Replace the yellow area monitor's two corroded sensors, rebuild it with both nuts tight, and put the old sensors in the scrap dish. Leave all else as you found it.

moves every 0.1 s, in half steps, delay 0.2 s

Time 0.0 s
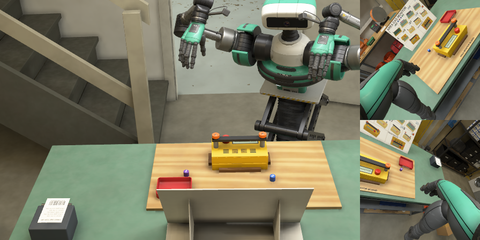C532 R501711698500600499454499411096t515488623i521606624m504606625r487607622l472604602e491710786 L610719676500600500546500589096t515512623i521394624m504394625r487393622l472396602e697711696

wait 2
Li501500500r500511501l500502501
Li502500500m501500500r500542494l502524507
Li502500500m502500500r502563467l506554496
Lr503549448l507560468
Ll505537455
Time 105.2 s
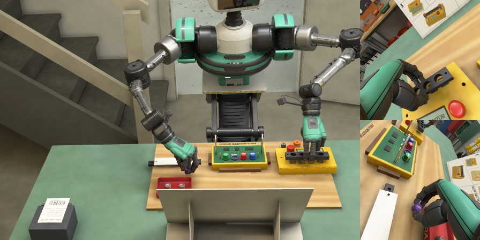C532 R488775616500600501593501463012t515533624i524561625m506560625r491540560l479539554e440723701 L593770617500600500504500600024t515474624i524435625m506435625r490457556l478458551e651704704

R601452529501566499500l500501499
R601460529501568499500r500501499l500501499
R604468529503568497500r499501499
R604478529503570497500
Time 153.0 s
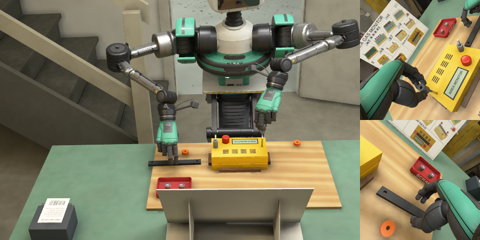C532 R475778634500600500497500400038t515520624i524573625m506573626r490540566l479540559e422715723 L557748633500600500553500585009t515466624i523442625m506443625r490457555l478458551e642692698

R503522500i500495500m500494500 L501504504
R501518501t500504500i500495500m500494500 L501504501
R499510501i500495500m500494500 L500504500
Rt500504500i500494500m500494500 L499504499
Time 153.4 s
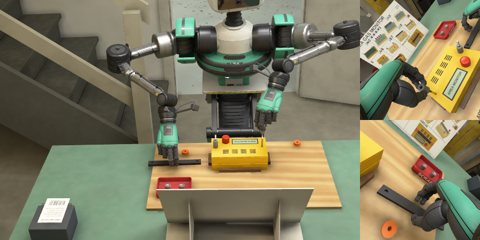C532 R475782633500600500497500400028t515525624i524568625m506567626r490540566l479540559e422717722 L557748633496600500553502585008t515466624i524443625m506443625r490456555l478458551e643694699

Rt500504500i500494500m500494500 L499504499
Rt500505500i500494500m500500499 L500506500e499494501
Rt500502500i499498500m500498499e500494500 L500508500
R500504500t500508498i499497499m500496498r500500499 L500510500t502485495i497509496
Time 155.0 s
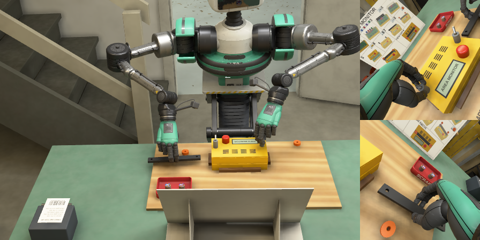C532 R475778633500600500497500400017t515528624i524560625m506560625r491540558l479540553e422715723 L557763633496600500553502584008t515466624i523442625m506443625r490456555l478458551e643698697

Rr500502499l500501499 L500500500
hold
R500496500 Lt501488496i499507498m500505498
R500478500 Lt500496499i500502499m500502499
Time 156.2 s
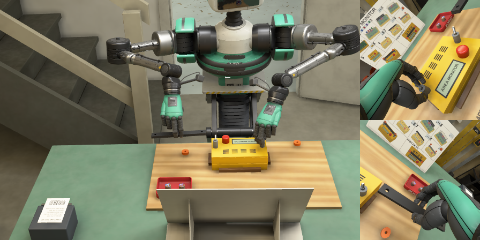C532 R486749633500600500497500400017t515528624i524560625m506560625r490542556l478542551e426706717 L556761633496600500553502584025t515474624i523434625m506433625r490457557l478459551e643697698

R634494503500502500500e573478426 L503446503r500502506l501501506
R631500503e583484427 L522462514r500501505
R627494501500502500500e587482437 L545472526l501501504e539496540
R610504504501502499500e581490449 L569508542501500499500e555514553
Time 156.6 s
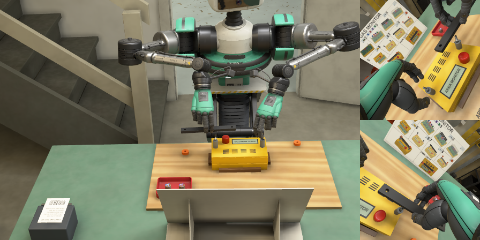C532 R514747633500600500495500400017t515528624i524560625m506560625r490542556l478542551e442701701 L558751634496600500553502585043t515482624i524424625m506424625r490460564l479461558e645695700

R589508505 L581536549500500497500r500500501e563528564
R554518503 L586554553501500496500
R524522499 L583556550501500496500
R504516499 L577560548
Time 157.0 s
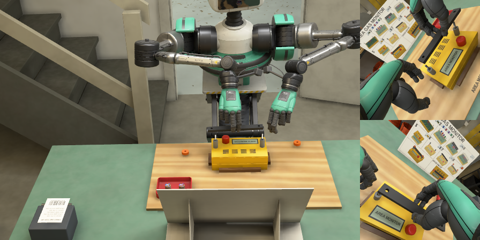C532 R533749634500600501494501400017t515528624i524560625m506560625r490542556l478542551e456700693 L575757644498600500553502585044t515483624i524424625m506424625r490460566l479461559e658700714

L569560542500500497500
L555558533
L538552524500500497500
L521540513
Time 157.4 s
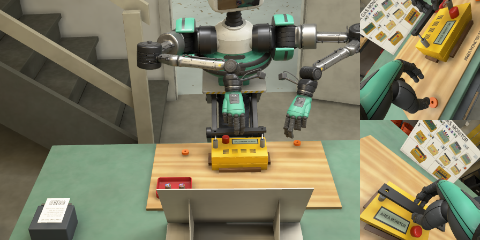C532 R534751634500600501495501400017t515528624i524560625m506560625r490542556l478542551e457701692 L589769653499600499553501585044t515483624i524424625m506424625r490460566l479461559e666711729

L508526506
L501514501
L500504500
R501498501
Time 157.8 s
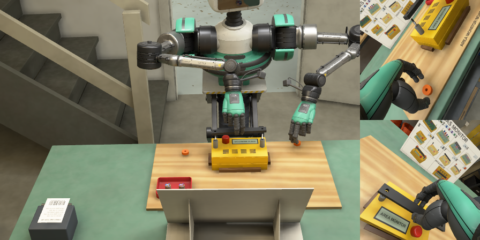C532 R534751633500600501495501400017t515528624i524560625m506560625r490542556l478542551e456701692 L592776655500600499553501585044t515483624i524424625m506424625r490460566l479461559e667713732

hold
hold
hold
R500500500499500501500 L500502500t500499500
R500502497497500506500 L500506500t501494499i500502500m500502500l500500499
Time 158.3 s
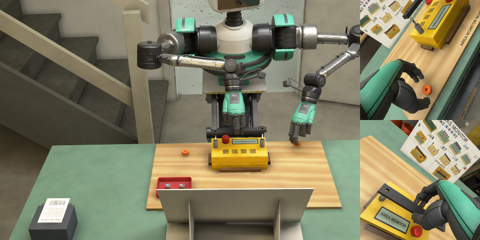C532 R534751634500600501495501400017t515528624i524560625m506560625r490542556l478542551e457701692 L592776655500600499553501585044t515483624i524424625m506424625r490460566l479461559e667713732

R501504496497500506500 L500508500t500498500l500499500
R500504497499500504500 L499508499t500497500l500499500
R499506499 L499508499501502499500t500491499i500504500m500504499r500500498l500500499
R500504497 L500508500t500499500i500501500m500501500r499500500l500501500
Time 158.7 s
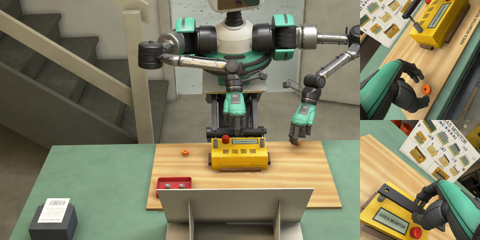C532 R534752633497600499495499400017t515528624i524560625m506560625r490542556l478542551e458700692 L592778654500600500553500585039t515479624i524426625m506426625r490460566l479460559e667713731

R500504497 L500508500500500500500t500494499i500504500m500504500r500500499l500500499
L500508500t500505501i500499500m500499501r500500501l500500501
R500502500 L500508500i500499500
R500502503 L500510500
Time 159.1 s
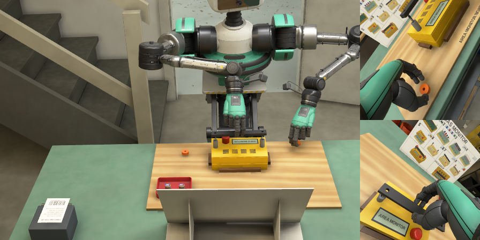C532 R534753632497600499495499400017t515528624i524560625m506560625r490542556l478542551e458701691 L592779654500600500554500584031t515474624i524429625m506429625r490460565l478461559e667713730

R500502503 L500508500
R499502504
R500502503
R500502503
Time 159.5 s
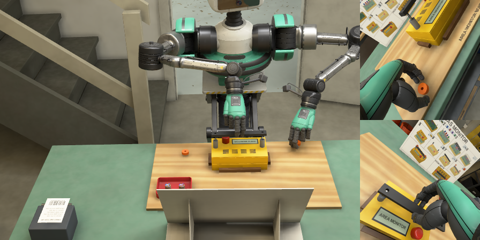C532 R534754633497600499495499400017t515528624i524560625m506560625r490542556l478542551e458701691 L592781654500600500554500584037t515479625i524427625m506427625r490460566l478461560e667713730

R500504500
R499506499
R500508497
R500508500
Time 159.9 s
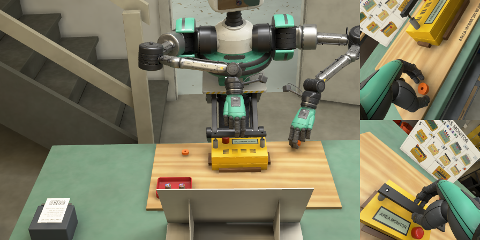C532 R534755633497600499495499400017t515528624i524560625m506560625r490542556l478542551e458702691 L592781654500600500554500584037t515479625i524427625m506427625r490460566l478461560e667713730

R501510501
R500508500
R500508500
R500508500
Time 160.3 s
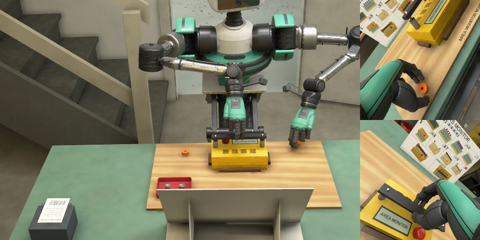C532 R534757633497600499495499400017t515528624i524560625m506560625r490542556l478542551e458703691 L592781654500600500554500584037t515479625i524427625m506427625r490460566l478461560e667713730

R499508501
R499508501i498492498m500491496r500501500
R500506500
R500504500
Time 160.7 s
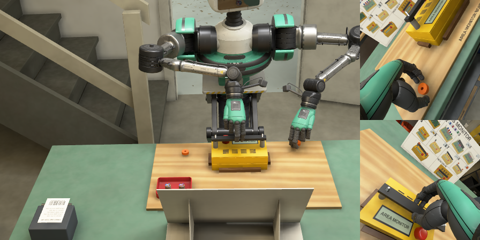C532 R534759633497600499495499400017t515528624i524560625m506560625r490543556l478542551e458704691 L592781654500600500554500584037t515479625i524427625m506427625r490460566l478461560e667713730

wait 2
R500500500t501509498i500496499m500495498 Lt500494500i500504500m500505500
Rt500499500i500499500m500499500
R501498501i500501500m500501500 Lt500494500i500504500m500505500
Rt500499500i500502500m500502500 Lt500495500i500504500m500505500
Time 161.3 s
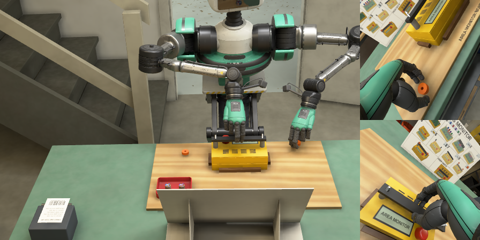C532 R534759632497600499495499400018t515527624i524560626m507560625r490543556l478542551e458704691 L592781654500600500554500584032t515476625i524429625m506430625r490460566l478461560e667713730

R500496500t500499500i500503500m500503500 Lt500495500i500504500m500505500
R500494500t500498500i500503500m500503500 Lt500495500i500504500m500505500
R500484500t500493500i500510500m500510500r500498503l501498502 Lt500500499i500502500m500500499
R496472501t500490500i500513500m500513500r500497504l500499503 Lt500492497i500503499m500504498l501500499
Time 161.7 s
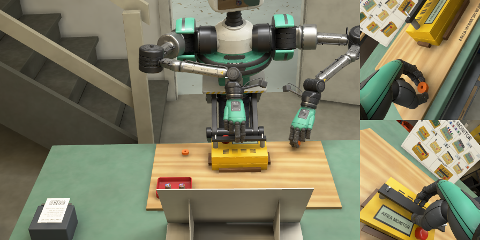C532 R534759633497600499495499400023t515525625i524563626m507563625r490543556l478542551e458704691 L592781654500600500554500584022t515471625i524434625m506435626r490460566l478461560e667713730

R479452507500494500500t500493500r500498507l501498505e474476517 Lt501484495i499506498m500507497r500500497l501500497
R457440514500486500500t500498500l500499503e453472529 L500498503t502478493i499509497m500510496
R422458523499478499500r500500504e413494551 L499492501t502480494r500500497l501500497
R392488533500470497500l500500502e387516574 L497482500500496500500r500500497l501500498
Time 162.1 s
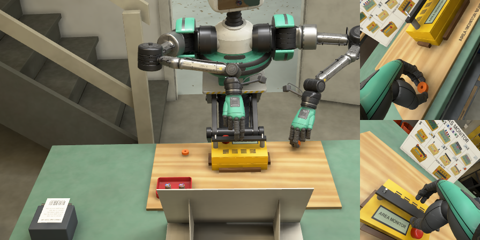C532 R531751633497600499498499400044t515516625i524575626m507575625r490540562l479540555e453699694 L592781654500600500554500584019t515469624i524435625m506436625r490460564l479461558e667713730

R381510535501466499500r500500502e384526591 L485462493500480500500l500500498
R384524533501466499500e398536596 L470446484500462500500r500500497l500500498
R392538530501468499500l500500502e415540597 L454440473500438500500
R402552529501472499500e437538590 L440444464500418500500r500499497l500499498
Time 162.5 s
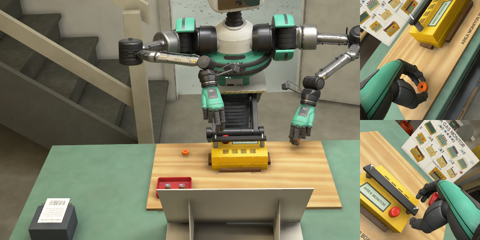C532 R509749640498600499520499402044t515517625i524576626m507576625r490540565l478540558e430704712 L590775653500600500545500589019t515469624i524435625m507436625r490460561l479461555e666711727

R418562522501476499500e454530579 L431444461499408501500
R432572516500480500500l501499501 L430442460499408501500e391444377
R453580515500486500500 L433446462500408500500r499499498l500499499e378456390
R472574508500492500500 L433448465500408500500e365462405
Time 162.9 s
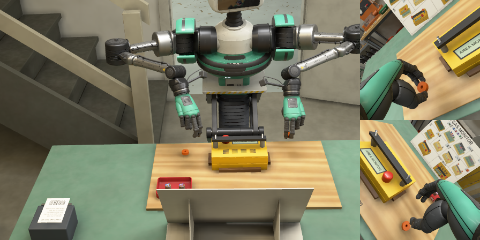C532 R490761646500600500539500408044t515517625i524576626m507576625r490540566l478540559e419712729 L578763646499600500487500599019t515469624i524435625m507436625r491459558l479460553e649699703

R487554501 L434446464500410500500e362466425
R496536501 L437454467501416499500r500498499l500499499e362468445
R499516501 L447466474503428500500e376464467
R501504501 L456478481500444500500e398468485
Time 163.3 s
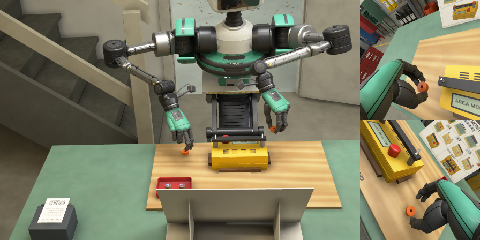C532 R485775648500600500545500410044t515517625i524576626m507576625r490540566l479539560e418715732 L564752637499600500428500569019t515469624i524435625m507436625r490458556l478459552e621692687

R501500501 L473498487500466500500e434480495
L487512493500484500500e466494497
L497512497500494500500e487500498
hold
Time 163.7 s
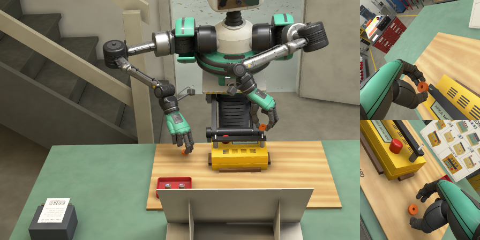C532 R485777648500600500544500410044t515517625i524576626m507576625r490540566l479539560e418716732 L556750633500600500408500539019t515469624i524435625m507436625r490457556l478458551e605687685

hold
hold
R500512500t500504500i500496500m500497500
R503522500t500506500i500494500m500495500
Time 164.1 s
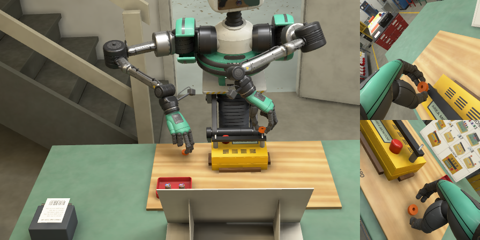C532 R485777648500600500544500410044t515517625i524576626m507576625r490540566l479539560e418716732 L556751633500600500407500538019t515469624i524435625m507436625r490457556l478458551e605687685

R503524500i500494500m500495500
R501520499t500505500i500493500m500495500
R500512500t500505500i500493500m500495500
Rt500505500i500493500m500495500
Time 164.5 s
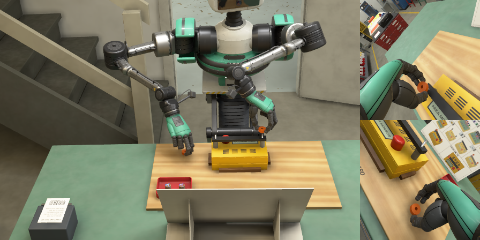C532 R485781648500600500544500410033t515523625i524570626m507571625r490540566l479539560e418717731 L556751633500600500407500538019t515469624i524435625m507436625r490457556l478458551e605687685

Rt500505500i500493500m500494500
Rt500503500m500494500
Rt500500499i500498499m500494500
Rt500503499i500497498m500499499
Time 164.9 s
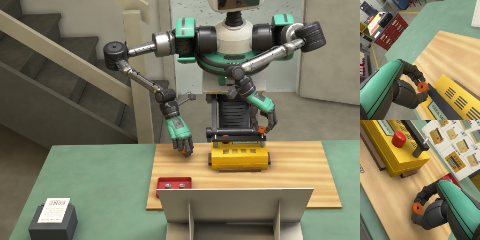C532 R485782648500600500544500410022t515527625i524563626m507564626r490540566l479539560e418717731 L556751633500600500407500538019t515469624i524435625m507436625r490457556l478458551e605687685

Rt501512497i499493498m499497498r500500499l500500499 Lt503481493i498509497
Rt502519495i498490498m499495497r500500497l500500497
Rt502521494i498489497m499492497
R500498500i498488496m500492497r500500497l501500497
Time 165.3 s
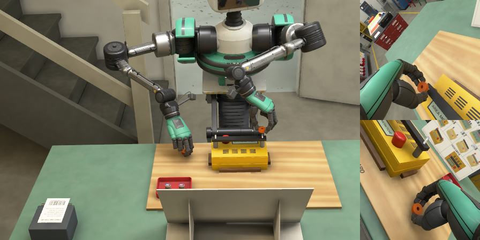C532 R485782648500600500544500410020t515527624i524562626m506562625r490540565l479539559e418717731 L556751633500600500407500538018t516469624i524435625m507436625r490457556l478458551e605687685

R500490500r500500497l501501497
R500476500501498501500r500500497
R507448499501490501500r500500497l500500498 Lt501482494i498510497
R514422495500476500500r500500497l500500498
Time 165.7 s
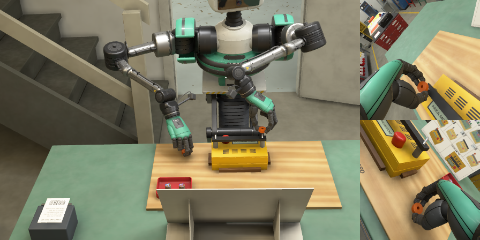C532 R485780648500600500544500410018t514528624i525561626m506562625r490540561l479540555e418716731 L556751633500600500407500538018t517468624i524434625m507436625r490457556l478458551e605687685

R527408488500448500500t503521494i497488496m500492497l500500498
R543408481500422500500t503522493m500491496r499501498l500501498e525476448
R553424474500406500500e539480425
R555442474497400500500l500501499e553490412
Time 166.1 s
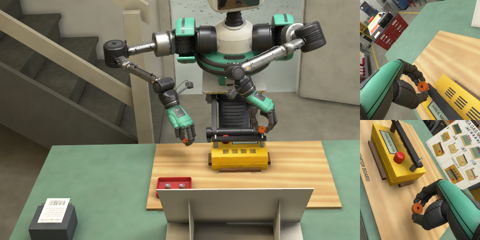C532 R489764646499600500568501426018t514528624i524561626m506562625r491540558l479540553e420712726 L556750633500600500407500538019t517469624i523434625m507436625r490457556l478458551e605687685

R557458475499400499500r500501499l500501499e566496407
R555466477499400499500e585498401
R554472478499402501500e599496406
R553478479499406501500i498487495r500502499e613494412
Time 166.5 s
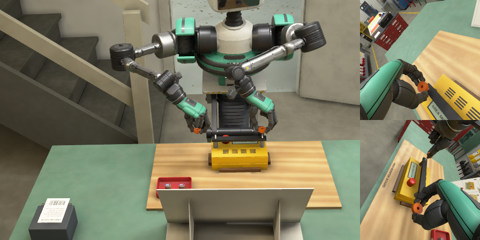C532 R501752640500600500600500491018t514528624i524561626m507562625r490541557l478541551e434711706 L556751633500600500407500538019t517469624i523434625m507436625r490457556l478458551e605687685

R545484481499418501500e610492432
R536496485499434501500e598494449 L501500501
R521508490499458501500 Lt500482494
R510520496499478501500
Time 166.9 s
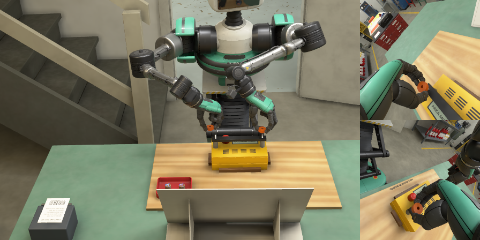C532 R511748636500600500585499553018t514528624i524561626m507562625r490543556l478541551e457709691 L556751633500600500407500538019t517469624i523434625m507436625r490457556l478458551e605687685

R503516500
hold
hold
R500498500500500500500t504522493i497488496
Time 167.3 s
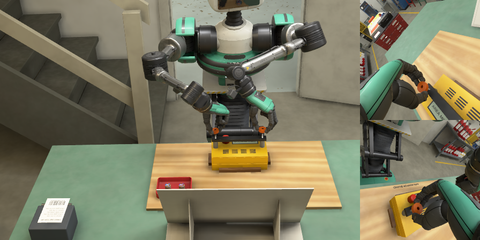C532 R513751635500600500575500566018t514528624i525561626m507562625r490543556l478541551e461710689 L556751633500600500407500538019t516469624i523434625m507436625r490457556l478458551e605687685

hold
R500500500
hold
hold
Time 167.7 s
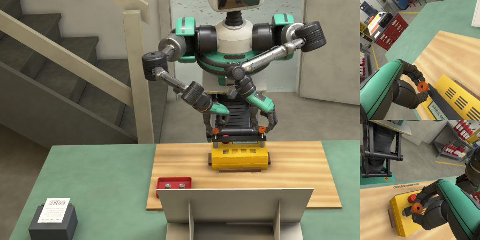C532 R513751635500600500575500566018t515528624i524561626m507562625r490543556l478541551e462710689 L556751633500600500407500538019t516469624i523434625m507436625r490457556l478458551e605687685

hold
R500500500
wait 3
L500500500
R500502503501500501500 L499500499497498500500
R500504503 L499502499
R500506503 L500504500
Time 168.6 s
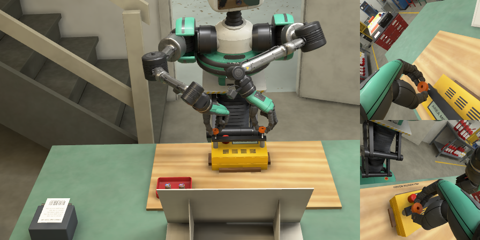C532 R513751635500600500575500566018t515528624i524561626m507561625r490543556l478541551e462711689 L556751633500600500407500538019t516469624i523434625m507436625r490457556l478458551e605687685

R500504500 L501504501
R503504500 L501504501
R503504500 L501504501
R500504500 L500504500
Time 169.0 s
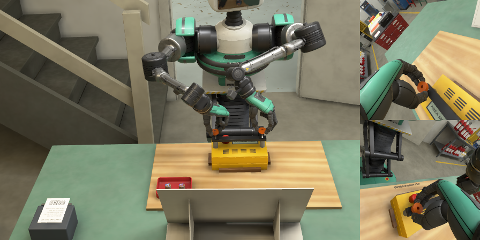C532 R513752635499600501575500566018t515528624i524561626m507561625r490543556l478541551e462711689 L556752633500600499407500537019t516469624i523434625m507436625r490457556l478458551e605687684

R499504501 L500504500t500482494i499510497
R499506501 L500506500
R500506500 L500506500
R500506500 L500506500
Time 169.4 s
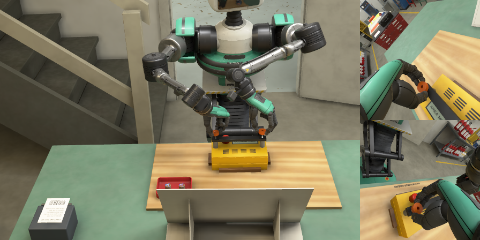C532 R513753635499600501575500566018t515528624i524561626m507561625r490543556l478541551e461712689 L556753633500600499407500537019t515469624i524435625m507436625r490457556l478458551e605688684

R500508500 L499508501
R499508501 L499508501
R500506500 L500506500
R500502500
